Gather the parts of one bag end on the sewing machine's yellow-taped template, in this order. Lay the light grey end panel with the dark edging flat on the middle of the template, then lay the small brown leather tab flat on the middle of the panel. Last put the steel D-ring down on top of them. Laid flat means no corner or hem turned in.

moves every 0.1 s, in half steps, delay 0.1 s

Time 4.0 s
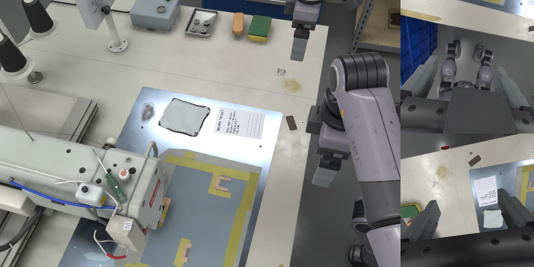C557 R546661417500600500472500404094e612617442 L543652334500600500527500596094e552609264

hold
R500504500 L500504500
R500514500e500514500 L500512500e500514500
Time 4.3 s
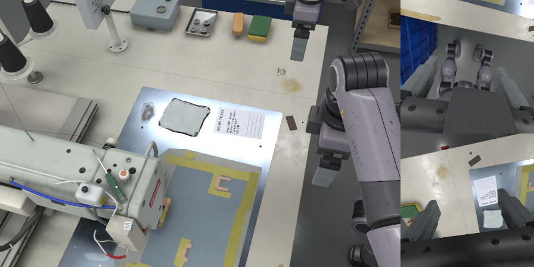C557 R546661417500600500472500404094e612617442 L543653334500600500527500596094e552609264

R500526500e500528500 L500526500e500528500
R500538500e500538500 L500538500e500538500
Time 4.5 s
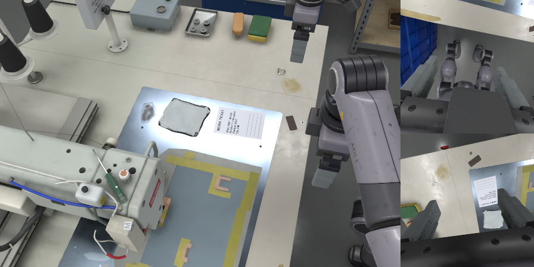C557 R546664417500600500472500404094e612620442 L543656334500600500527500596094e552612264

R500546500e501542502 L500548500e497542499
R500552500e501544502 L500552500e497544499
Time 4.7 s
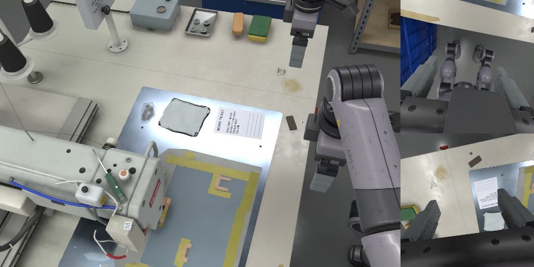C557 R546669417500600500472500404094e612625442 L543661334500600500527500596094e552617264

R500546500e500542500 L500546500e500542500
R500540500e500542500 L500540500e500542500
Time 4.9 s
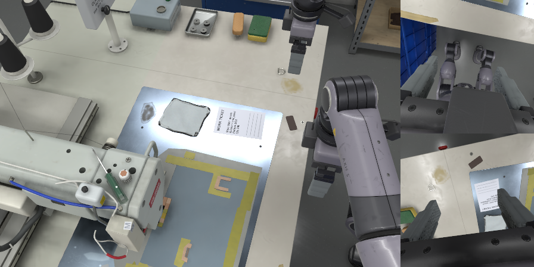C557 R546675417500600500472500404094e612629442 L543666334500600500527500596094e552622264

R500538500e500542500 L500538500e500542500
R500542500e500542500 L500540500e500542500
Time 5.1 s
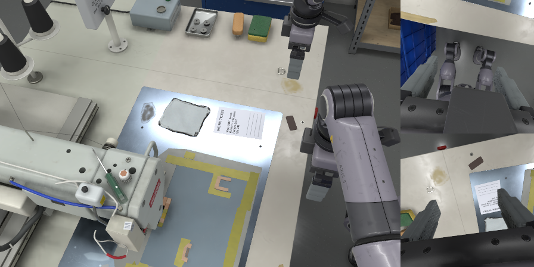C557 R546679417500600500472500404094e612634442 L543670334500600500527500596094e552626264

R500542500e500542500 L500542500e500542500
R500540500e500540500 L500540500e500540500
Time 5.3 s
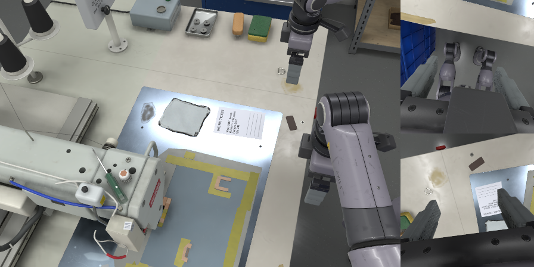C557 R546684417500600500472500404094e612639442 L543675334500600500527500596094e552631264

R500538500e500540500 L500540500e500540500
R500540500e500540500 L500540500e500540500
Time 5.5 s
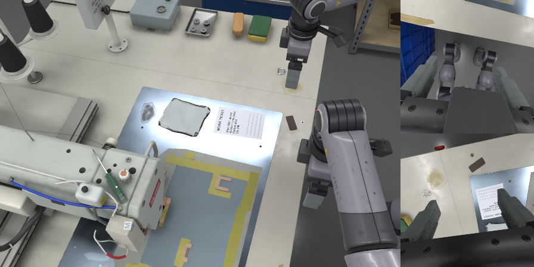C557 R546688417500600500472500404094e612643442 L543679334500600500527500596094e552635264

R500540500e500540500 L500540500e500540500
R500540500e500540500 L500538500e500540500
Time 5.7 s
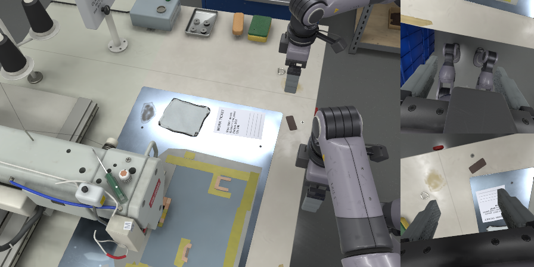C557 R546692417500600500472500404094e612647442 L543684334500600500527500596094e552640264

R500540500e500540500 L500538500e500540500
R500534500e499538498 L500534500e503538501
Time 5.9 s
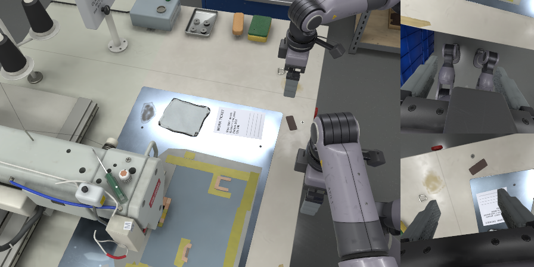C557 R546697417500600500472500404094e612652442 L543688334500600500527500596094e552644264

R500522500e500530496 L500524500e505530502
hold
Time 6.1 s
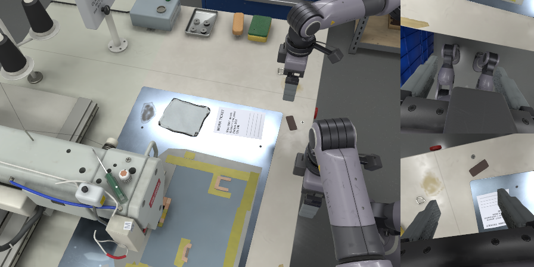C557 R546700417500600500472500404094e612655442 L543691334500600500527500596094e552647264

hold
hold
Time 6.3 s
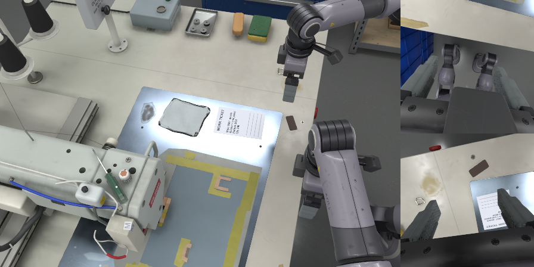C557 R546699417500600500472500404094e612655442 L543691334500600500527500596094e552648264

hold
hold
R478506500499508503460 L494500481
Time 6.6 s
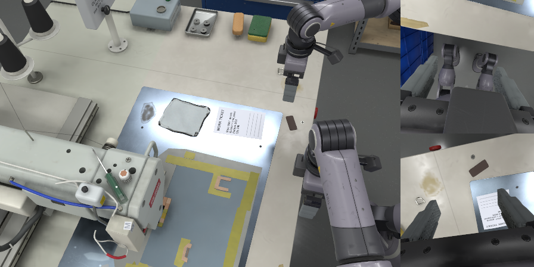C557 R546699417500600500472500404094e612655442 L543691334500600500527500596094e552648264

R456508499499518507460 L488500455
R444508496497534512460 L478502429
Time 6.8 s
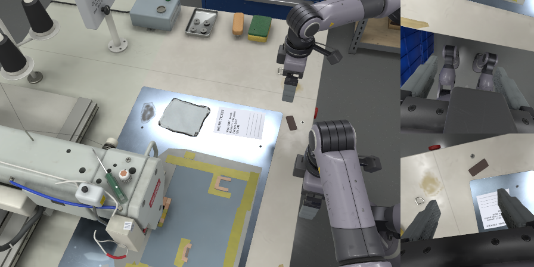C557 R543700418498600499468499405094e610656440 L543691331500600500527501596094e552648260

R445508497494548518500 L475500411
R449508498491556519464 L472500403e509518414
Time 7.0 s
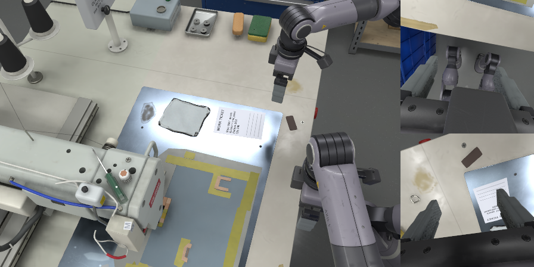C557 R536701417493600499454496411061e608656439 L540691323500600500527500596094e552650251

R452508499489558520500 L473500405e514516420
R454508498486558519500 L479500424e514514440
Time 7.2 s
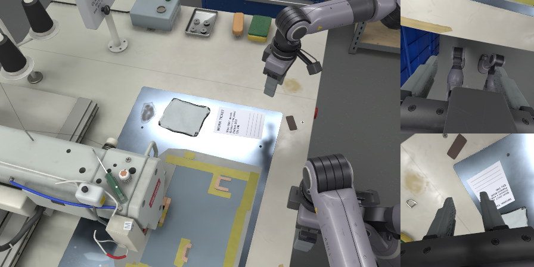C557 R531702417486599497437489423041e607657439 L537691312500600500527500596094e554652242

R454508498484558520500 L484500448
R452506501482558519500 L492502475
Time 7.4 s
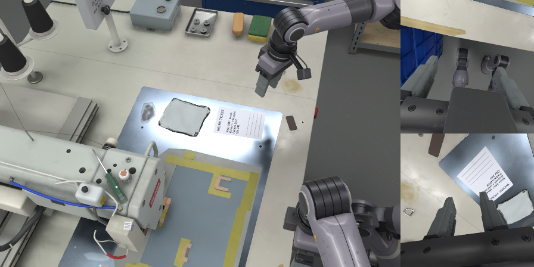C557 R526702417478597496423480439041e607657439 L535691305500600500527500596094e555654237

R454506500480556519500
R454508498477556518500 L500500500
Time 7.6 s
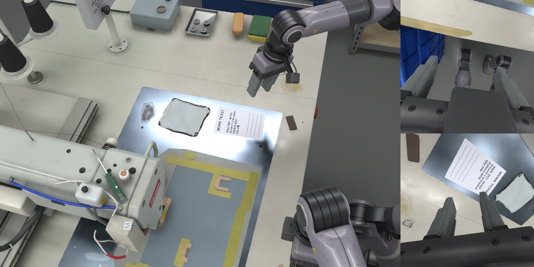C557 R521703417470595495414471459041e606658439 L534691303500600500527500596094e555654236

R454508498475556517500e497502497 L500500500
R454506498475554517500
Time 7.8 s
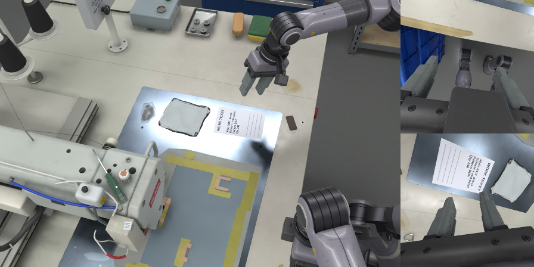C557 R516704417463593494409462481041e605659438 L534691303500600500527500596094e555654236

R454504498473552518500
R454508498468552518500
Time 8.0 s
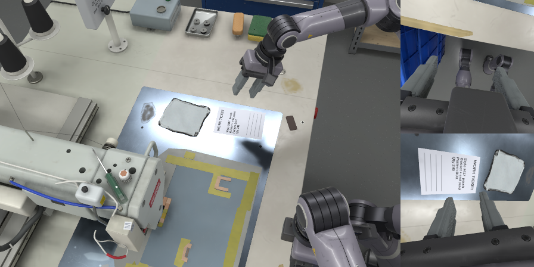C557 R511704416456589493410456503041e604659438 L534691303500600500527500596094e555654237

R454508500466552517500
R454508498465550515500
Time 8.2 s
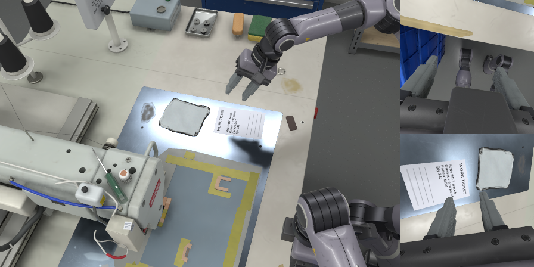C557 R506705416448585492416452525041e604661438 L534691303500600500527500596094e555654237

R454506498463548516500
R454508500461546516500
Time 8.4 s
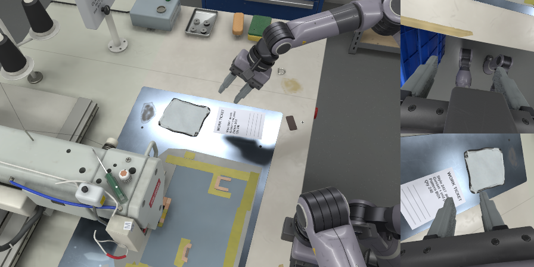C557 R501706416442581491426452546041e602662437 L534691303500600500527500596094e555654237

R454508500461544515500
R454510498458544514500
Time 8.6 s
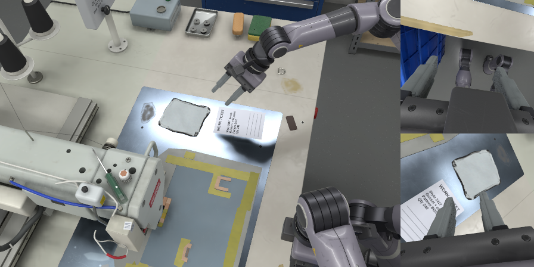C557 R496707416436576490438456565041e601664437 L534691303500600499527500596094e555654237

R454510498456544514500e485510489
R454510500454540515500e485512489
